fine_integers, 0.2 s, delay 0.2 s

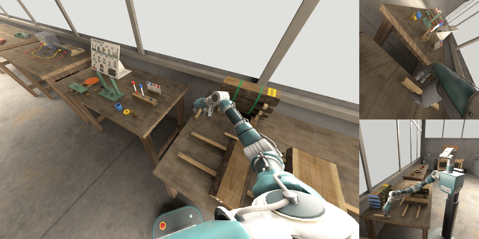R 645 -300 44, 18 -14 -97, 70 72 2, 35, tips 15 22 124, 23 72 125, 6 72 125, -10 40 66, -22 39 60. Base. Head -15 50. Camera 128 -24 647, 62 -16 -77, -26 -97 0
64537,-29973,4366,11004,27027,-967,3465,1469,2213,12401,2339,7181,12524,592,7175,12503,-994,4012,6620,-2157,3911,5988,0,0,0,-2626,8719

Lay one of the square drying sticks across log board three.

64755,-29832,3591,11026,27005,-956,2758,1469,2713,12401,2339,6681,12524,592,6675,12503,-1002,4071,6591,-2138,3911,5996,-10,7,-6,-2610,8722
